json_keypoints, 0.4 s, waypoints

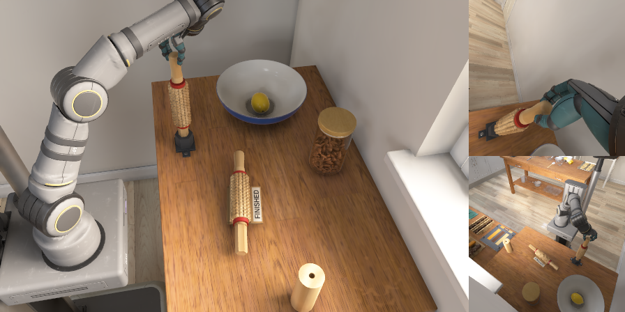R 361 311 320, 0 0 -100, -61 80 0, 21, tips 13 23 104, 20 56 105, 5 57 105. Base. Camera 352 -532 924, 12 64 -76, 98 -18 1
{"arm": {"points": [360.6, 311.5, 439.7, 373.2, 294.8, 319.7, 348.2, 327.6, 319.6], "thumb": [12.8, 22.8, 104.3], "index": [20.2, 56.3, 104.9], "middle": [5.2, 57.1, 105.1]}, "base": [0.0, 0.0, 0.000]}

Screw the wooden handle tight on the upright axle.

{"arm": {"points": [359.9, 308.7, 439.2, 354.9, 296.4, 319.2, 364.6, 321.0, 319.2], "thumb": [14.9, 41.5, 98.1], "index": [18.3, 47.7, 102.2], "middle": [4.5, 47.2, 101.4]}, "base": [0.0, 0.1, 0.000]}
